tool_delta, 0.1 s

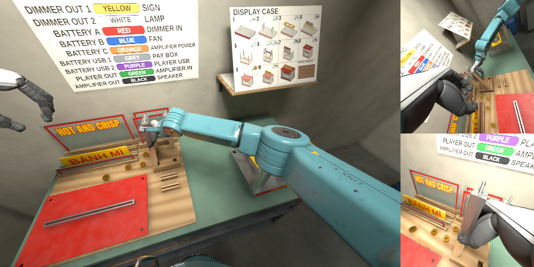R -207 438 394, -48 86 -15, -28 1 96, 19, tips 15 29 124, 21 62 125, 4 62 126. L -362 196 238, 0 100 0, -65 0 -76, 30, tips 15 -25 124, 21 -69 126, 4 -69 125. Base. Head 0 45. Camera 645, 0 70 71, 100 0 0

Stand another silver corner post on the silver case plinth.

R501481457510502494486t502518494i500489496m500493497 L500500499500500500501t500500500i500500500m500500500 E501500
